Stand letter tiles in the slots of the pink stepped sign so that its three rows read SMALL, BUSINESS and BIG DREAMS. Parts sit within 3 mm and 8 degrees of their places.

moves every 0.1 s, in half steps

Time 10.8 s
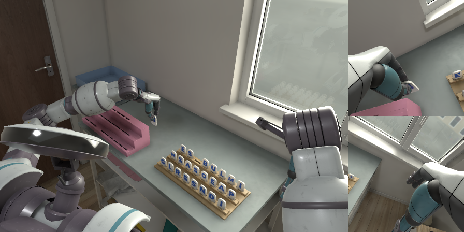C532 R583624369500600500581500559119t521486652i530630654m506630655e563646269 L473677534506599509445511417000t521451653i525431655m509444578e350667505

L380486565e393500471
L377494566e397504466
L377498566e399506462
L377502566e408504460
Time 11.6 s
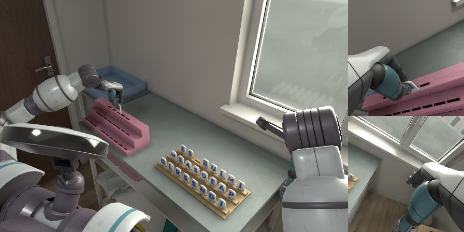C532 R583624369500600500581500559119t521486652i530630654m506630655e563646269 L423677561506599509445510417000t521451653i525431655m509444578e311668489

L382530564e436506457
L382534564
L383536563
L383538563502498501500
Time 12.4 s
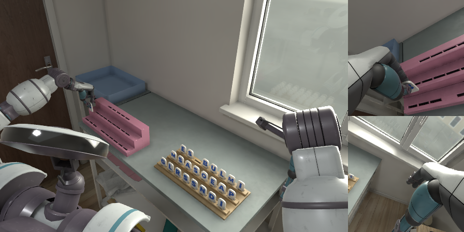C532 R583623369500600500581500559119t521486652i530630654m506630655e563646269 L377692586505599509445510417000t521451653i525431655m509444578e292671474

L432522536
L455514524
L477508512
L494502504
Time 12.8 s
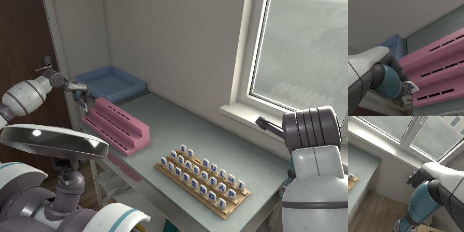C532 R583624369500600500581500559119t521486652i530630654m506630655e563646269 L368695591505599509446510417000t521451653i525431655m509444578e290672473

hold
hold
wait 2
L502500501
hold
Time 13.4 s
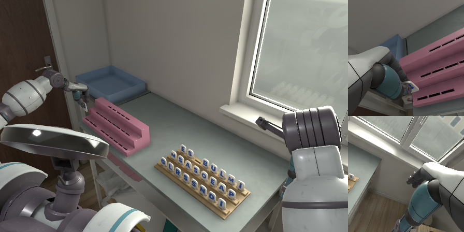C532 R583624369500600500581500559119t521486652i530630654m506630655e563646269 L368694591505599509446510417000t521451653i525431655m509444578e290672473

L502502501
hold
hold
hold
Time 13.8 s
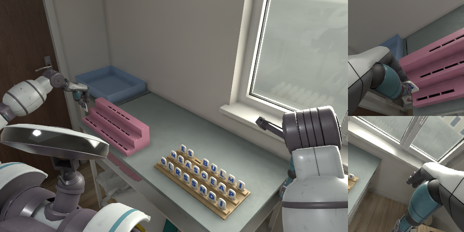C532 R583624369500600500581500559119t521486652i530630654m506630655e563646269 L369695591505599509446510417000t521451653i525431655m509444578e291672473

L498526499
L498552499
L498568499e490508489
L497562501
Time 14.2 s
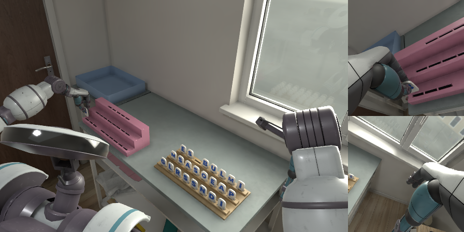C532 R583624369500600500581500559119t521486652i530630654m506630655e563646269 L368705591505599509446510417000t521451653i525431655m509444578e289673472

L498548499
L500536500
L500528500
L500524500
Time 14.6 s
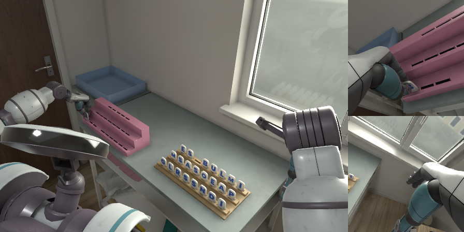C532 R583624369500600500581500559119t521486652i530630654m506630655e563646270 L368712591505599509446510417000t521451653i525431655m509444578e289675471

L500516500
hold
hold
Lt503487496i502513496
Lt501496499i501504499
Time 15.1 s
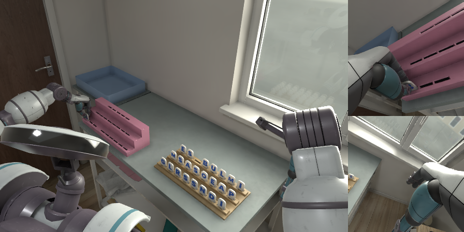C532 R583624369500600500581500559119t521486652i530630654m506630655e563646270 L368713591505599509446510417000t521451653i524431655m509444578e288675471

Lt500501500i500500499
Li500500499
Lt500501500i500499500
hold
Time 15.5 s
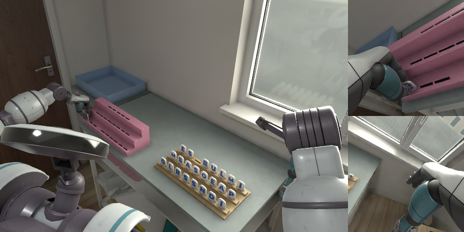C532 R583624369500600500581500559119t521486652i530630654m506630655e563646270 L368713591505599509446510417000t521453653i524429655m509444578e289675471

Lt500503500i499497500
Lt500507500i499495500m500502503
Lt501506500i499495500m500501505
Li500497500m500501510
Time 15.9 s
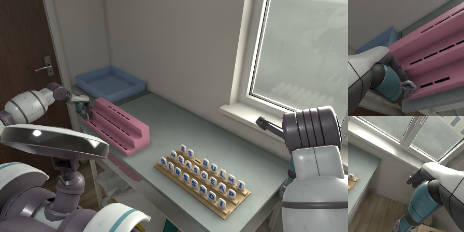C532 R583624369500600500581500559119t521486652i530630654m506630655e563646270 L368713591505599509446510417003t521459653i524425655m509446581e289675471

L500496500
L500478500
L503458499t500502500i500499500m500500503
L511442490i499498500m500500503
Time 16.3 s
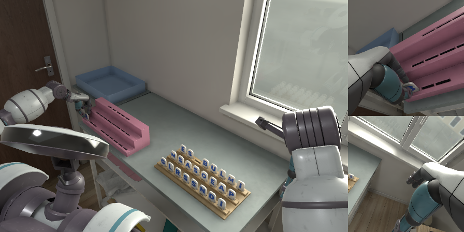C532 R583624370500600500581500559119t521486652i530630654m506630655e563646270 L368709591505599509446510417005t521460653i524424655m509446589e289675471

L525440478
L551456457m500500503
L576476435e495490496
L595490417e495492496
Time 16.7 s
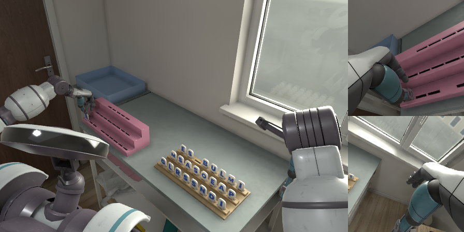C532 R583624369500600500581500559119t521486652i530630654m506630655e563646270 L378701583505599509446511417007t521461653i523422655m509446593e289673471

L602492411e503496503
L605496410e512504512
L606496411e517508516
L606496411e525506524
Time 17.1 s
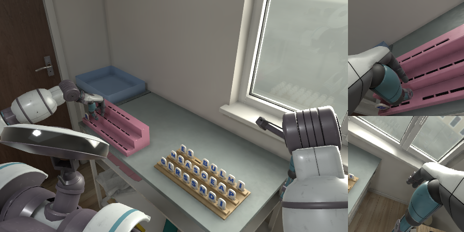C532 R583624369500600500581500559119t521486652i530630654m506630655e563646269 L399699564505599510446511417007t521461653i523422655m509446593e290673473

L606496411e531508529
L605494410e538508534
L605494410e548510540
L605498410e556510546
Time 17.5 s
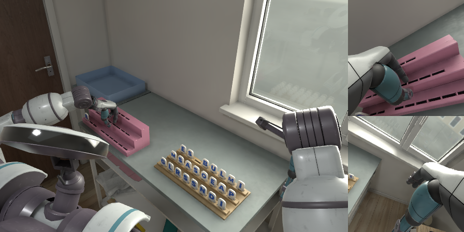C532 R583624369500600500581500559119t521486652i530630654m506630655e563646269 L418698548505599510446511417007t521461653i523422655m509446593e298674479

L606498411e568514549
L606498411e578510551
L605498410e586510553
L605500410e592510553
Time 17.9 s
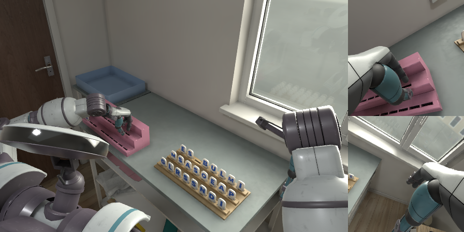C532 R583624369500600500581500559119t521486652i530630654m506630655e563646269 L442698528505599510446511417007t521461653i523422655m509446593e313677490

L605500410e601510553
L605500410e611506551
L605502410e622506547
L606502411e628504543
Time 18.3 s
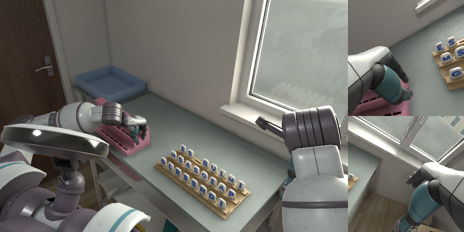C532 R583624369500600500581500559119t521486652i530630654m506630655e563646270 L463698509506599510446511417007t521461653i523422655m509446593e335678500

L605504410e635504535
L605504410e638502528
L605502410e644500519
L605504410e646500511
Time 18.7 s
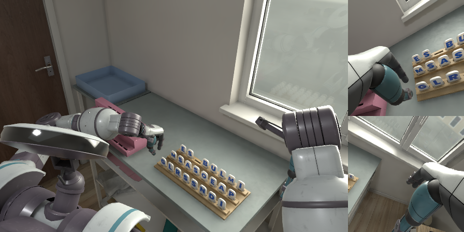C532 R583623369500600500581500559119t521486652i530630654m506630655e563646269 L485698491506599510446511417007t521461653i523422655m509446593e364679506

L605506410e647500503
L606506411e644480495
L606506411e635446491
L605504410e626414485
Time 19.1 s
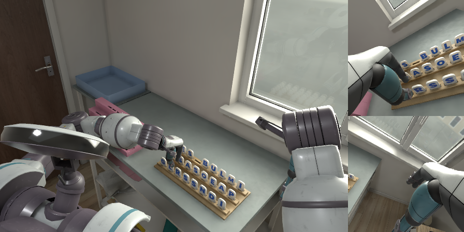C532 R583624370500600500581500559119t521486652i530630654m506630655e563646270 L506700472505599509446511417007t521461653i523422655m509446593e393674505

L603504410e621398477
L603504410498502499500e623394462
L604506412e623424453
L604510412e624466445
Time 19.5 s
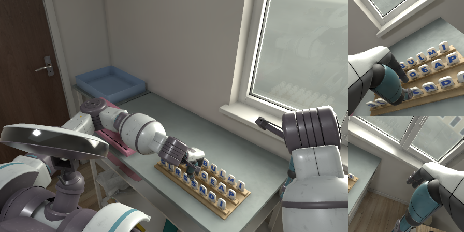C532 R583624369500600500581500559119t521486652i530630654m506630655e563646270 L527701454505599509445511417007t521461653i523422655m509446593e419654498

L604514412e620474439
L593518421e606466437
L581520430e588478443
L559518449e562496457
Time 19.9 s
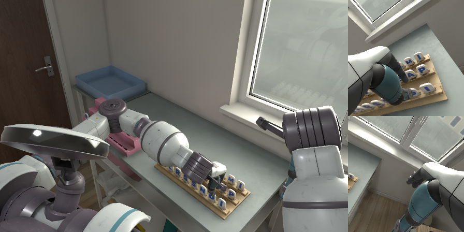C532 R583624369500600500581500559119t521486652i530630654m506630655e563646270 L547704438505599509445510417007t521461653i523422655m509446593e441649485

L539512467
L518506488
L505502498
hold
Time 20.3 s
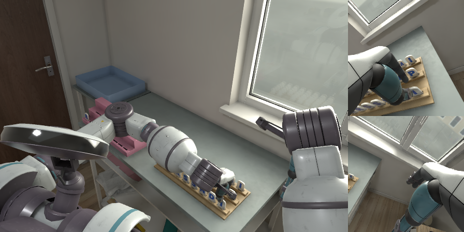C532 R583624369500600500581500559119t521486652i530630654m506630655e563646270 L552706433505599509445510417007t521461653i523422655m509446593e447650481

L500498500500500500500
L500504500
L501520503
L500538504497500501500t500498500i500502500
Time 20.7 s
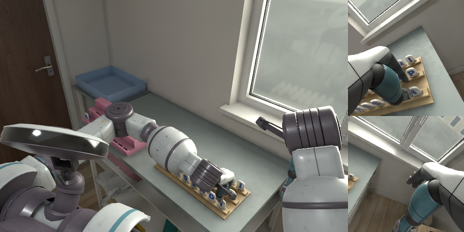C532 R583624369500600500581500559119t521486652i530630654m506630655e563646270 L552707433505599509445511417007t521461653i523422655m509446593e447651481

L500544504t500495500i501505500
L501538503
L500522500t500496500i501505500
Lt500496500i500505500
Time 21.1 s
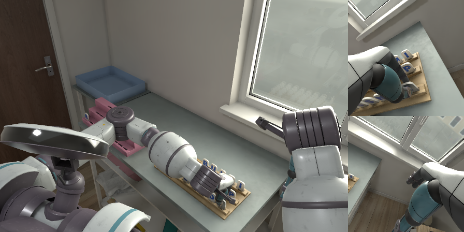C532 R583624370500600500581500559119t521486652i530630654m506630655e563646270 L552715434505600508445509417001t521457653i524426655m509446593e447656482

Lt500496500i500505500
Lt500496500i501505500
Lt500498500i501504500
L502496501t500495498i501506498m500500499e501488498
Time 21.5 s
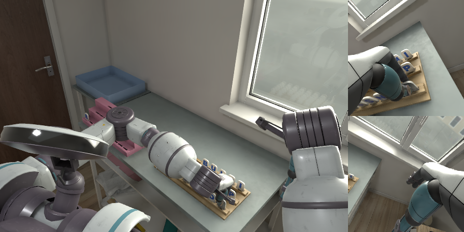C532 R583624369500600500581500559119t521486652i530630654m506630655e563646270 L552715434505600508445509417000t522454654i525431656m509446593e447656482

L500484500t501488496i502512495m500500496
L500464500t502482494i503517493
L500436500t502483494m500500496
L496416505t502483494m500500496e492446499
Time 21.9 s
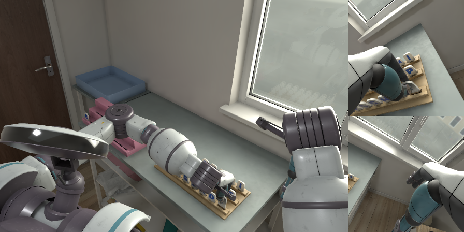C532 R583624369500600500581500559119t521486652i530630654m506630655e563646269 L552708434505600508445509417000t522453653i526432655m509446589e446652482

L483416514m500500496e477418503
L466428527m500500496e458416512
L437452553e428448536
L413476573m500500496e398482558
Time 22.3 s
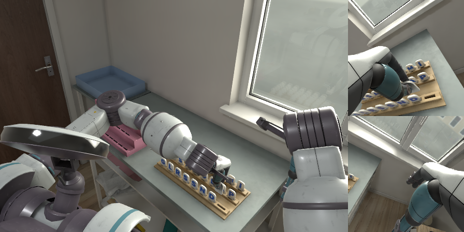C532 R583624369500600500581500559119t521486652i530630654m506630655e563646269 L545693439505600508445510417000t522452653i526432655m509446584e438637485

L398490589e382500564
L395494591m500500496e373502560
L393494591e368504553
L394494589m500499498e362506547
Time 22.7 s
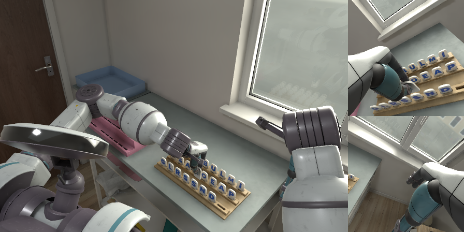C532 R583624370500600500581500559119t521486652i530630654m506630655e563646269 L524692457506600508445510417000t522452653i526432655m509446580e412638498

L394492587e361508538
L395494590e361510529
L395494590e360522522
L394494589e358532515
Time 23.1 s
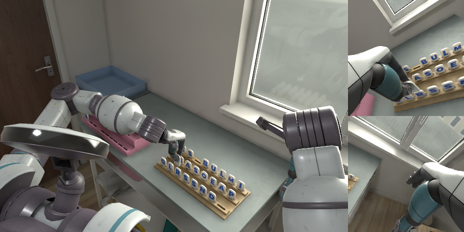C532 R583624369500600500581500559119t521486652i530630654m506630655e563646269 L503690476505600508445510417000t522452653i526432655m509445579e383640504

L394496589e358534506
L395496590e361522494
L395496590e363516484
L395494590t503484494m500499500e360514476
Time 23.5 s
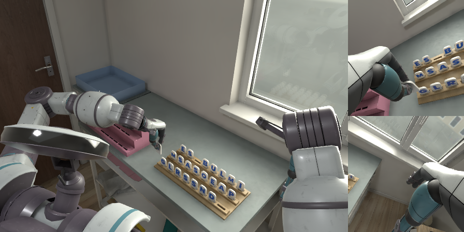C532 R583624370500600500581500559119t521486652i530630654m506630655e563647270 L481689494505600508445509417000t522452653i526432655m509445579e354646504

L394496587e365520469
L394498587e374520463
L395500590e383520458
L395498590e387520453
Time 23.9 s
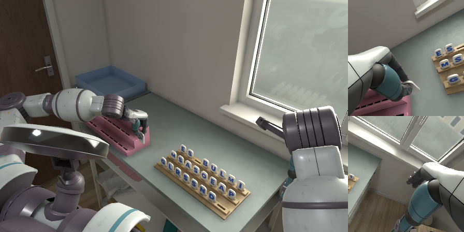C532 R583623369500600500581500559119t521486652i530630654m506630655e563646269 L460689512505600508445509417000t522452653i526432655m509444579e327650497

L395500590e397520451
L395498590e407516448
Re500498500 L395502590e413518449
L394504589503498499500e420520448
